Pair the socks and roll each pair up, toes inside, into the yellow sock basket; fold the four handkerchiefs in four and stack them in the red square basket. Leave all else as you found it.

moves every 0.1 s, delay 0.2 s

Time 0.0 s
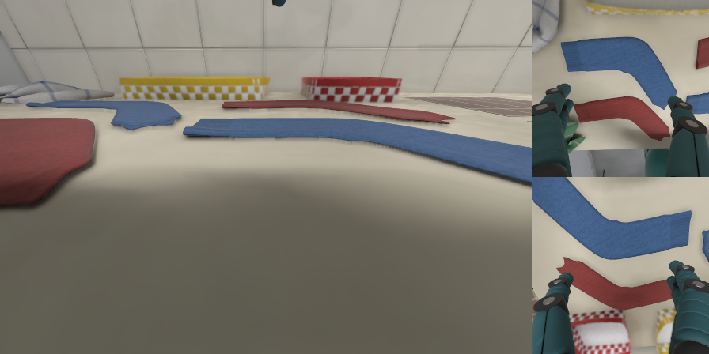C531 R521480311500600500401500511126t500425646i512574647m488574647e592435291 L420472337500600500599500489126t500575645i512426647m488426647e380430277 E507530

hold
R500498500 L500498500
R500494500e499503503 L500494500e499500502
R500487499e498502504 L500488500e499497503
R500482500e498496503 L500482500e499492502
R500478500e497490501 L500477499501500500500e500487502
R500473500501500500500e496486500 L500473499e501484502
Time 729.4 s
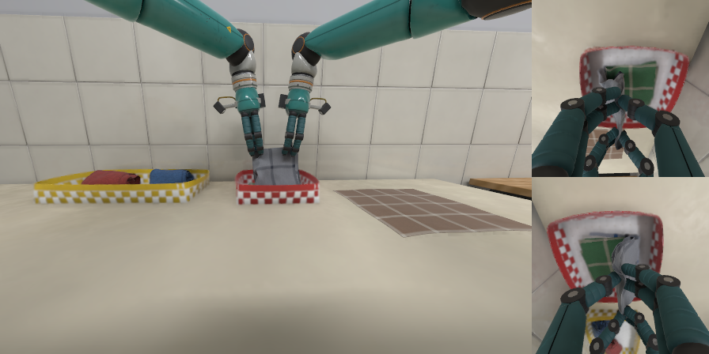C512 R514504368484599503504504400000t500493644i512509646m488508645e568452308 L491506367516599505495496600000t500506643i512493645m488493645e441449302 E497512

R501484487 L501484487
R501484487 L501485487
R501485487 L501485487
R501487487e508489495 L500486486
R501489486 L500488485
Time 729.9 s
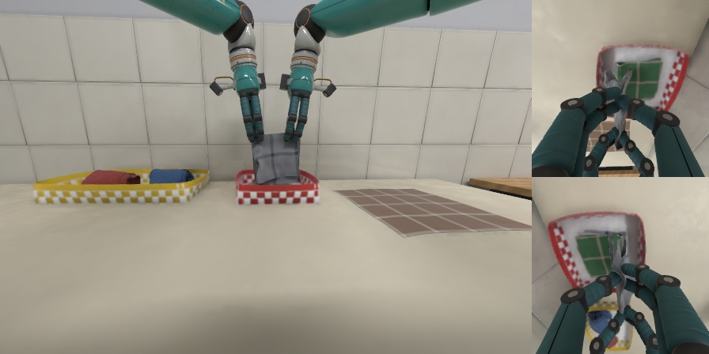C512 R514495362484599503504504400000t500493644i512509646m488508645e573447305 L492497361516599505495496600000t500506643i512493645m488493645e436442300 E497512

R501491485499500500500 L500492484499500500500e491489495
R501495484 L501495484
R501498483498500500500 L501498483498500500500
R501500482 L500501482
R501502483498500500500 L500503483498500500500
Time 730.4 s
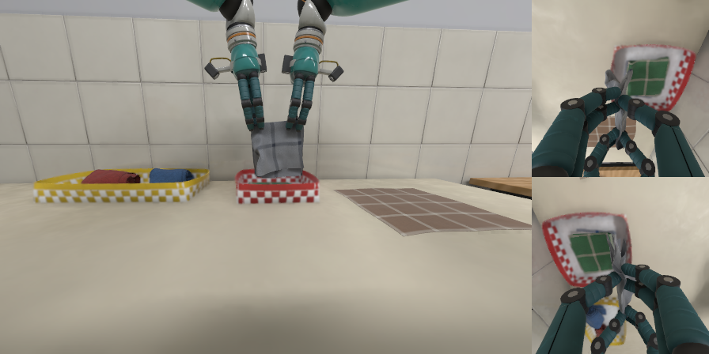C512 R514489354484599502504503400000t500493644i512509646m488508645e578442303 L492491353516599504495497600000t500506643i512493645m488493645e430436298 E497512

R500505485 L500505485
R500509489 L500508489
R500512493499500500500 L500512493499500500500
R501514498 L500514498
R501514502e501504501 L500515502
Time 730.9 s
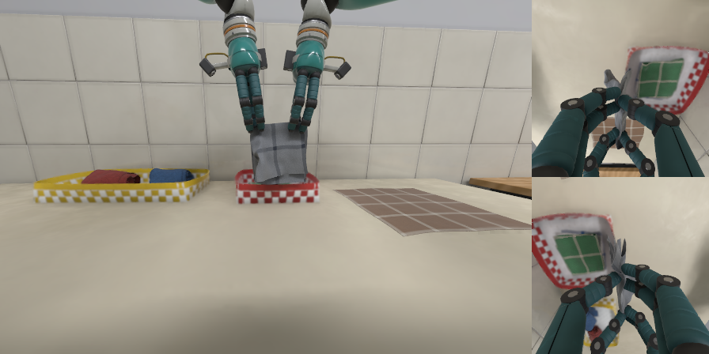C512 R514491345484599500504501400000t500493644i512509646m488508645e583443301 L492493345516599502495499600000t500506643i512493645m488493645e425434296 E497512

R500513506e497502502 L500513506
R499510511 L499510511
R500509514 L499509515
R500508516 L499508517
R500507517 L499506517
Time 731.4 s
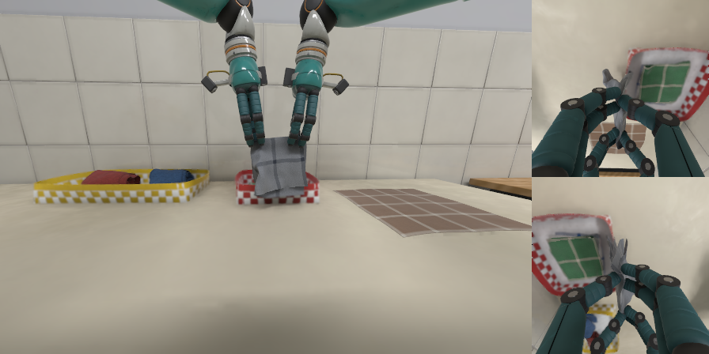C512 R514499347484599499504500400000t500493644i512509646m488508645e583445302 L492500346516599501495500600000t500506643i512493645m488493645e426438298 E497512

R499507517 L499506517
R499507517 L499507518
R499508517 L500508518
R500509517501500500500 L500509517501500500500
R500510517 L499510516
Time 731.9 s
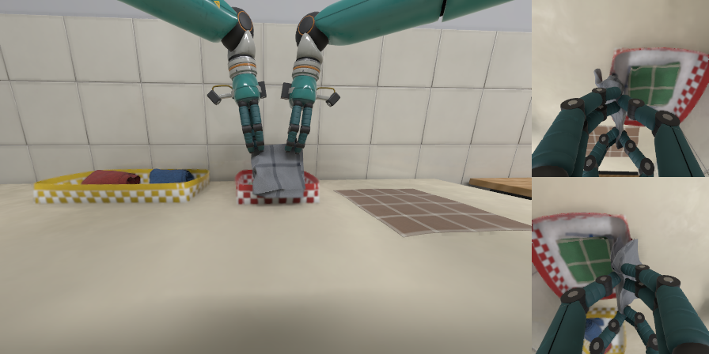C512 R514502356484599499504500400000t500493644i512509646m488508645e577449305 L492504356516599501495500600000t500506643i512493645m488493645e432443301 E497512

R499510516502500500500 L499510516502500500500
R499511516 L499511516
R499512515 L499511516502500500500
R500511516501500500500 L500510516
R500511516502500500500 L499510516
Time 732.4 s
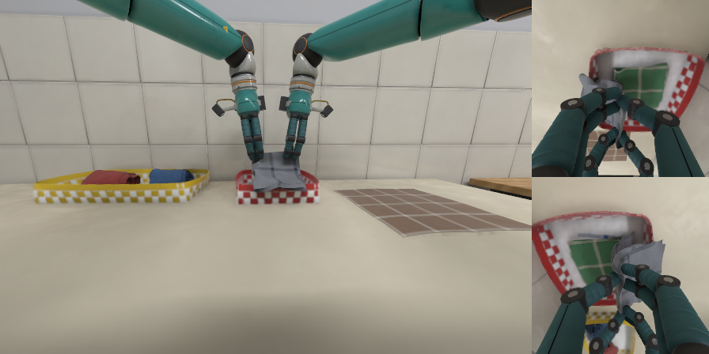C512 R514508365484599501505502400000t500493644i512509646m488508645e571454308 L491510364516599502495499600000t500506643i512493645m488493645e439449303 E497512

R499510514 L499510515501500500500
R500507509 L500507509
L500502503501500500500
hold
hold
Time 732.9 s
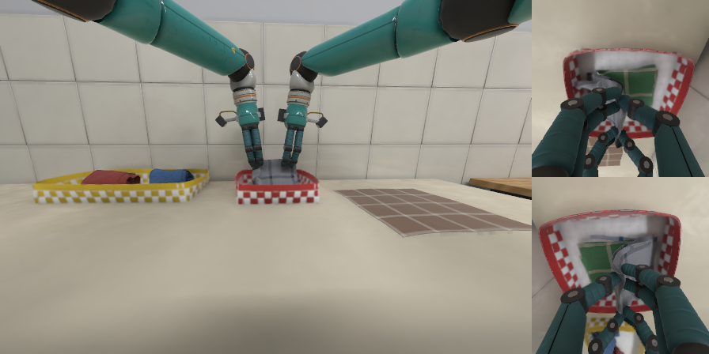C512 R513513373484599502505503400000t500493644i512509646m488508645e564458309 L491515372516599503495497600000t500506643i512493645m488493645e447456303 E497512

R499502505502501500500 L499503505502500500500
R499505510504500500500 L498505510504500500500
R498506511505500500500e496500501 L498506512504500501500
R499506511504500500500 L499505512504500501500
R499505511504500500500 L499506511504500500500
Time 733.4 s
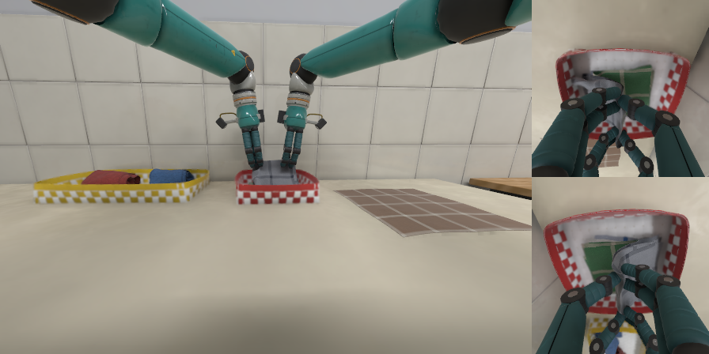C512 R513514375484599505504506400000t500493644i512509646m488508645e563459309 L491516374516598507495494600000t500506643i512493645m488493645e448456303 E497512

R499506511504500500500 L499506511505500500500
R498506511504500500500 L498506511504500500500
R498507510504500500500 L498506511504500500500
R499507509504500500500 L499507510504500500500
R499508508504500500500 L499507509504500500500
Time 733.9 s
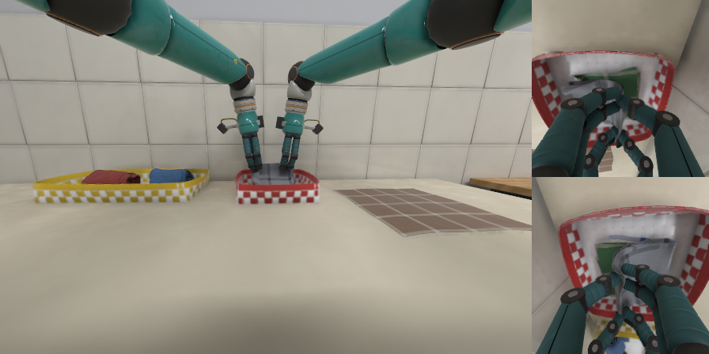C512 R512517381484598512504513401000t500493644i512509646m488508645e560460310 L490519380515598514495487599000t500506643i512493645m488493645e451460303 E497512

R499508508504500500500 L499508508503500500500
R499508507503500500500 L499508507503500500500
R499508507503500500500 L499508507504500500500
R499507507503500501500 L498507507
R499505504 L499505505502500500500
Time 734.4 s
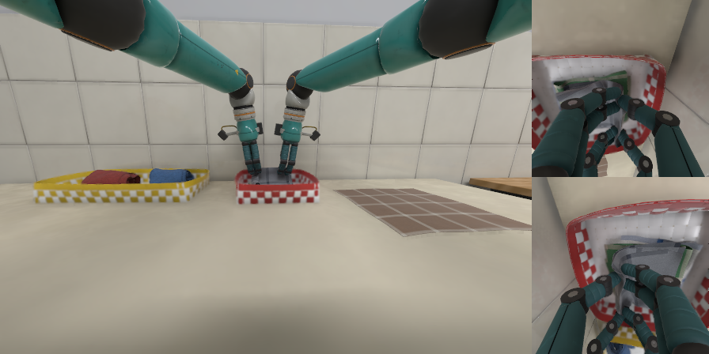C512 R512521386484597519504520402000t500493644i512509646m488508645e558463310 L489523385515597520495481598000t500506643i512493645m488493645e454463303 E497512

R500502501501500500500
R500500500
hold
hold
R500501499501500500500 L500500499501499500500
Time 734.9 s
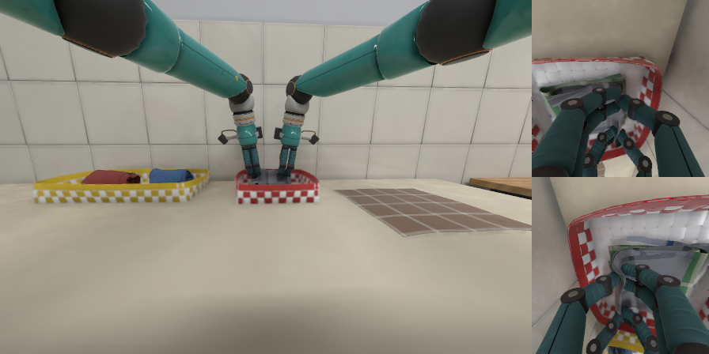C512 R511523387483596522504523403000t500493644i512509646m488508645e558464310 L489525387515596523496477597000t500506643i512493645m488493645e454465303 E497512

R500501499502500500500t500501500i500499500m500499500 L500501498502499500500t500496498i500503499m500505498
R500500501503500500500t500496501i500502501m500503501 L500500501502500500500t500503501i500498501m500498500
R500500504503500500500t500492501i500505501m500506501 L500500504503501500500t500509502i500494502m500493501
R500500506503500501500t500492501i500505501 L500500505503500500500t500510503i500493502m500492502
R499500506503500500500 L499500506503500500500m500494501
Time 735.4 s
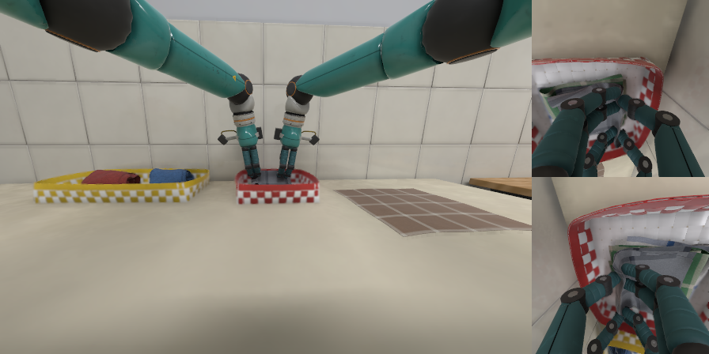C512 R511523388483596524504525403000t500492644i512509646m488509646e560464310 L489525387515596525495475597000t500506643i512492645m488493645e450463304 E497512

R499500506503500500500i500502500 L500500506503500500500t500503501
R499500506503500500500 L500500506504500500500
R500500506503500500500 L500500506504500500500
R500500506504500500500 L500500506503500500500
R500500506504500501500 L500500506503500501500
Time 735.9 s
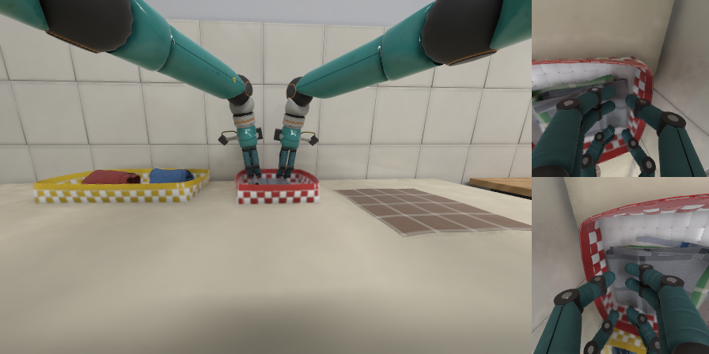C512 R511523391483594530504531405013t500484645i512514647m488514646e560464310 L489525390515594531495469595013t500515646i512486647m488486646e450463304 E497512

R500499505503500501500 L500499506504500501500
R499494504503500500500 L500494504504500500500
R499489502504500500500e505490500 L499489502503500500500
R500486501504500500500 L499486501503500500500
R501486501504500500500t500498500i500502500m500502500 L500487500504500500500t500502500i500498500m500498500
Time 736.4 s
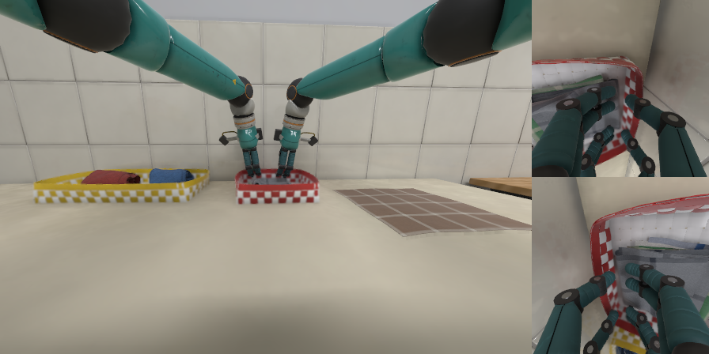C512 R511522394482592535504536407013t500484645i512514647m488514646e560464310 L489524393514592537496463593013t500515646i512486647m488486646e449463304 E497512

R501486500503500500500 L500487500503500500500
R502486499503500500500t500497500i500503500m500504500 L499485499503500500500t500504500i500497500m500497500
R502485499503500500500 L498485498503500500500
R501484499503500501500t500497500i500504500m500504500 L498485498503500500500t500504500i500496500m500496500
R501484499503500501500 L498484499503500500500
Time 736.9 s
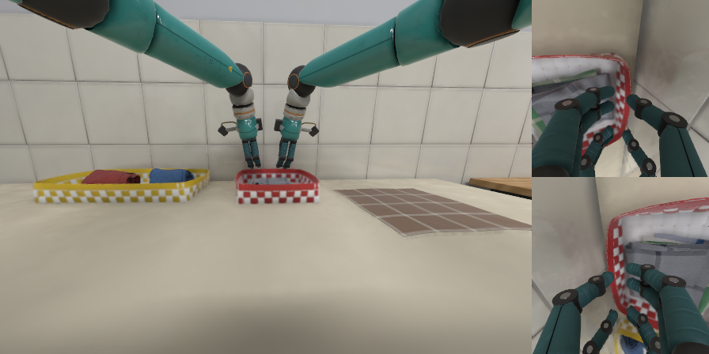C512 R511515394483589541504543410017t500482645i512516647m488516646e565459309 L488516393514589543496458590017t500517646i512484647m488484646e444456304 E497512

R502486497502500500500t500497500i500503500m500503500 L499485497502500500500t500502500i500497500m500497500
R503487491498500500500 L498487490498500499500
R504489484495499501500t500497500i500502500m500502500 L497490483494501499500t500502500i500498500m500498500
R505490481493499501500t500498500e510490496 L496490481493501498500e489488497
R505491481492499501500t500498500i500502500m500502500e508490497 L497491480492501498500t500502500i500498500m500498500e489488496
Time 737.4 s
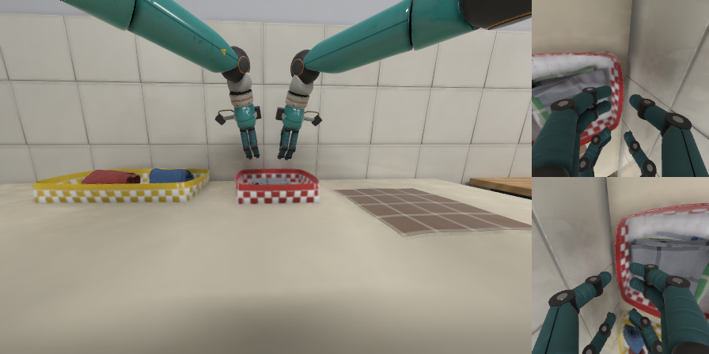C512 R512507392482588544504545411025t500479645i512520647m488521647e569454308 L488509391514588545495455589025t500521646i512480647m488480646e438450303 E497512

R505491481491500501500i500502500 L497491480492500498500i500498500m500498500
R505493482492500501500 L497493481492500499500
R503493489495500501500 L499494488
R501498495
hold
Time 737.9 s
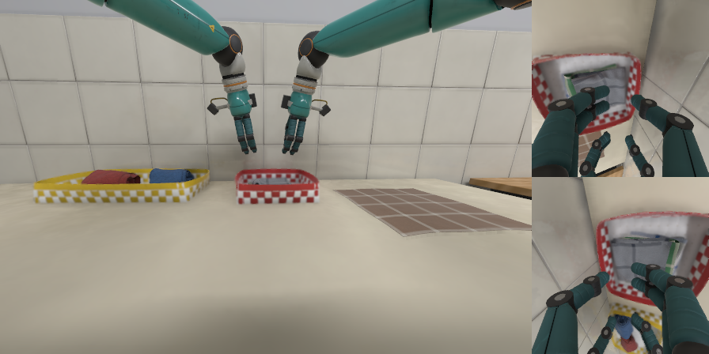C512 R515502382480593532504533406030t500476645i512523647m488523647e575450306 L486504380518593533495467594029t500523646i512477647m488477647e432444301 E497512

hold
R510501491497500499500t500497500i500503500m500503500 L493499489499501496500t500502500i500499500m500499500
R520502481494500498500t500496500i500504500m500504500 L486497477498502492500t500503500i500497500m500497500
R525502477493500498500t500494500i500506500m500506500 L482495471497502491500
R524502476493499498500t500497500i500503500m500504500 L484495471497503491500t500503500i500497500m500497500
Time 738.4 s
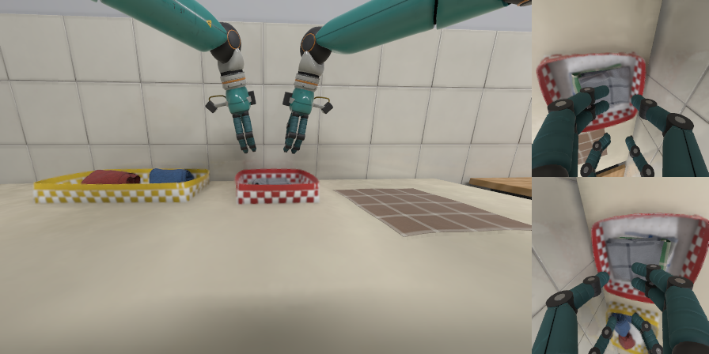C512 R516502379480594528504529405031t500476645i512523647m488523647e576450305 L485503377520593531495469595030t500524646i512477647m488477647e429443300 E497512

R524502477493499498500t500494500i500506500m500506500e522495490 L484496472498503490500
R524502477493500498500t500496500i500504500m500504500e520493490 L484497472497503490500t500503500i500498500m500498500
R524502477492500498500t500493500i500507500m500506500 L484496471497502491500
R523504477492500498500t500497500i500503500m500503500 L486497472497502491500i500498500m500498500
R522507478494500497500t500495500i500506500m500506500 L487500472496503488500
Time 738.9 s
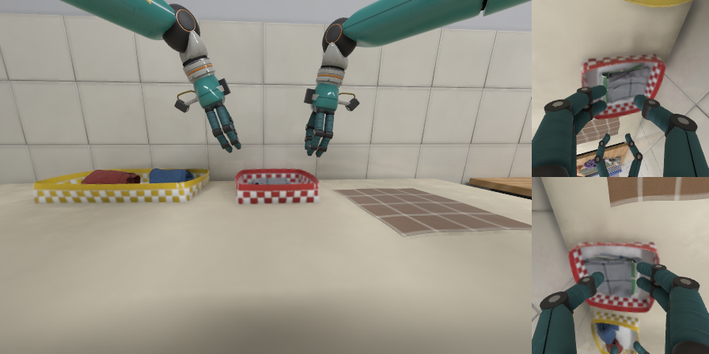C512 R530503366483597516505518402046t500468645i512531647m488531647e589447301 L477501362537589526494474596038t500528646i512473647m488473647e405441292 E497512

R521509479497500497500i500504500m500504500 L488500472495504486500t500501500
R521511480498500497500t500495500i500505500m500505500 L488501471494504485500
R521512480497501497500 L489501471494504484500i500499500m500499500
R520512480497501496500t500495500i500505500m500505500 L489502472494503484500
R520512480498500496500 L490503472494503485500t500501500m500499500
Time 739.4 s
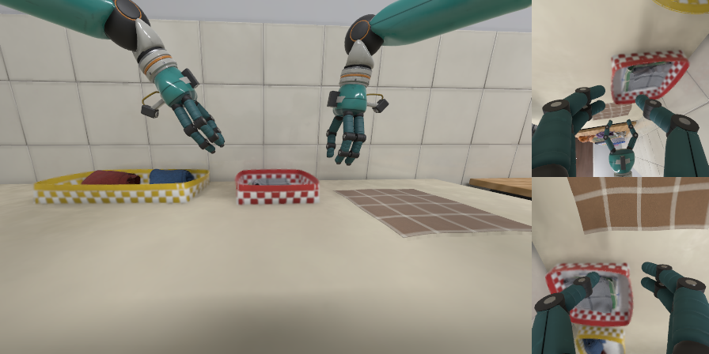C512 R542507354488599508506509401058t500462645i512537647m488537647e600448295 L470500346557580518494482598042t500530646i512471647m488471647e387447281 E497512

R520512480498500497500t500495500i500505500m500505500 L490502471494504484500
R520513480497500497500 L490502471494504484500t500501500i500499500m500499500
R520513480497500497500t500496500i500504500m500504500e513498488 L490503472494503485500e483511478
R520512480498501496500t500496500i500504500m500504500 L490503472494504485500t500501500i500498500m500499500e485510479
R520511480498501496500t500496500i500504500m500504500 L490502471494504484500m500499500e486511479
